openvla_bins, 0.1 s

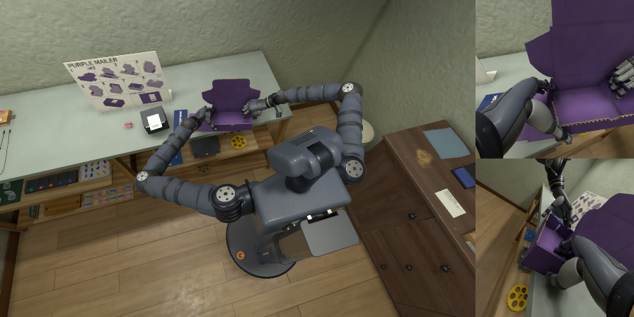R 64 -230 1204, -33 42 84, -94 -14 -30, 32, tips 15 25 124, 21 71 125, 4 72 125, -13 74 122, -27 70 109. L -134 -214 1169, 52 18 83, 22 91 -34, 96, tips 15 15 122, 22 -106 124, 4 -110 124, -12 -108 121, -28 -106 101. Base. Camera 1810, 2 -44 -90

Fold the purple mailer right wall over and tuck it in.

128 128 128 128 128 128 51 128 129 128 128 127 127 129 127 128 128 128 128 128 128 128 128 128 128 128 128 128 242 128 128 128 128 128 128 128 128 128 128 128 128 128 128 128 128 128 128
